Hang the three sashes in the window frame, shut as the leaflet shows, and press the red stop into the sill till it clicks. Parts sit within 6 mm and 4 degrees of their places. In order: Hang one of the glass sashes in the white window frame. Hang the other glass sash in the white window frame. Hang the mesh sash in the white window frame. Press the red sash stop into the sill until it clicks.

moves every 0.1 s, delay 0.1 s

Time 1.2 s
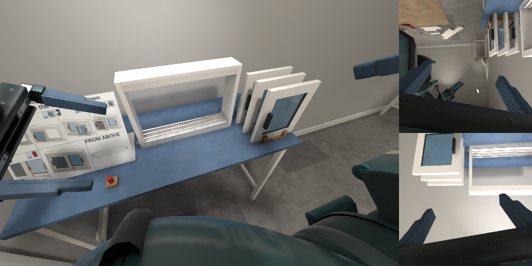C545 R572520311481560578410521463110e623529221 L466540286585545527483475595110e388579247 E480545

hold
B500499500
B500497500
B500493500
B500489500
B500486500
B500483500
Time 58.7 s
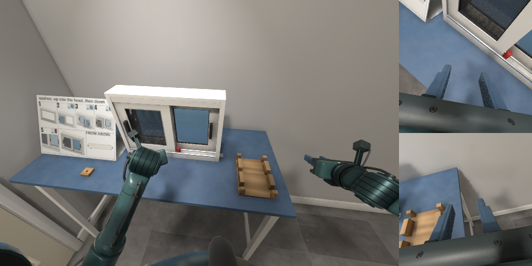C538 R602599344511547587599501487038e631569230 L455606346473571565592501538049e440616261 E507538

hold
hold
hold
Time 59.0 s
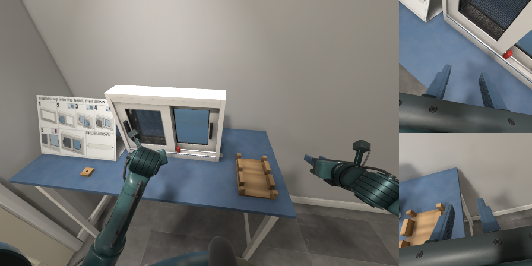C538 R602599344511547587599501487038e631569230 L455606346473571565592501538049e440616261 E507538

done
